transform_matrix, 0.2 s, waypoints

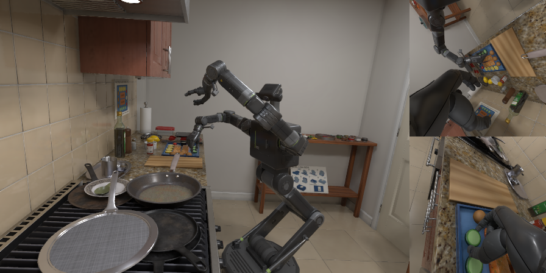R 389 -357 940, 0 0 -100, 78 62 0, 21, tips 15 21 124, 15 69 125, 7 45 63, -10 43 57, -22 42 51. L 547 1 1325, 66 -63 -40, 74 46 49, 66, tips 15 -6 124, 24 -88 125, 6 -87 126, -10 -40 66, -22 -39 60. Base. Camera 959 1204 1417, -37 -90 -22, -93 37 6
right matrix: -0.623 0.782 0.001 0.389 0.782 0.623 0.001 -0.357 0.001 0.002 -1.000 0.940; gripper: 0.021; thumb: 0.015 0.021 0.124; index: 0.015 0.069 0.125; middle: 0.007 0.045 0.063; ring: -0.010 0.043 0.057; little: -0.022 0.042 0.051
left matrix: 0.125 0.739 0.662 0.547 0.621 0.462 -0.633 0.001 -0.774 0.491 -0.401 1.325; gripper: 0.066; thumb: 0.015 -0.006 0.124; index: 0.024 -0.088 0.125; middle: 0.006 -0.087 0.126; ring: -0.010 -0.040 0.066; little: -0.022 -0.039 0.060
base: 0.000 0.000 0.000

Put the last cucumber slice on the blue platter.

right matrix: -0.622 0.783 0.000 0.390 0.783 0.622 0.002 -0.358 0.002 0.001 -1.000 0.931; gripper: 0.006; thumb: 0.015 0.029 0.123; index: 0.016 0.062 0.124; middle: 0.007 0.045 0.062; ring: -0.010 0.044 0.056; little: -0.022 0.041 0.051
left matrix: 0.125 0.739 0.662 0.548 0.622 0.462 -0.632 0.000 -0.773 0.491 -0.402 1.325; gripper: 0.067; middle: 0.006 -0.088 0.126; little: -0.021 -0.039 0.060
